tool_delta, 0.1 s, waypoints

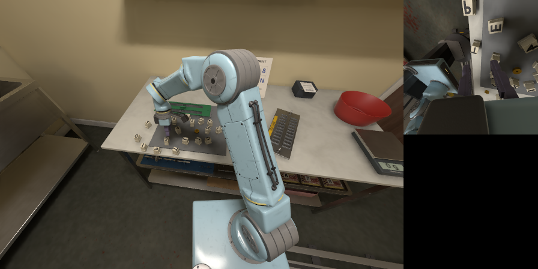R -155 507 422, 1 97 -24, 0 24 97, 33. Base. Camera 1450, 0 78 63, 100 0 0

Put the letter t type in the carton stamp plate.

R495496514496500482500 B500500500
